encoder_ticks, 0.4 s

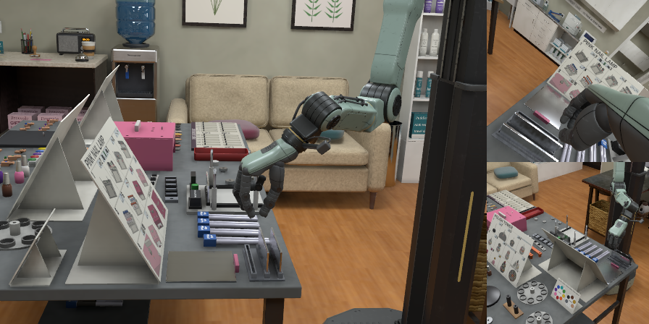R joints -50 14 87 -31 -74 51, 519 387 119, 6 -1 -100, 100 2 6, 9, tips 20 42 149, 31 71 150, 8 70 150, -13 49 79. Torso joints 748. Base. Camera 677 1608 577, -10 -96 -27, -100 9 4
1475,2205,3034,1698,1203,2623,9,20,42,149,31,71,150,8,70,150,-13,49,79,748,0,0,2048

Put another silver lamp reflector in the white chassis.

1423,2254,2920,1670,1235,2708,9,20,42,149,31,71,150,8,70,150,-13,49,79,748,0,0,2048
